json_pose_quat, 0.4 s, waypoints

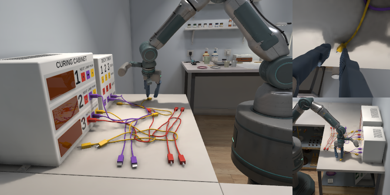R 601 53 36, 17 -35 -92, 97 20 11, 27. Base. Camera 164 904 314, 45 -84 -30, -88 -47 -3
{"arm": {"position": [0.601, 0.053, 0.036], "rotation": [0.181, 0.626, 0.755, -0.079], "gripper": 0.027}, "base": [0.000, 0.000, 0.000]}

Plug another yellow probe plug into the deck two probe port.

{"arm": {"position": [0.603, 0.053, 0.036], "rotation": [0.175, 0.646, 0.739, -0.083], "gripper": 0.021}}
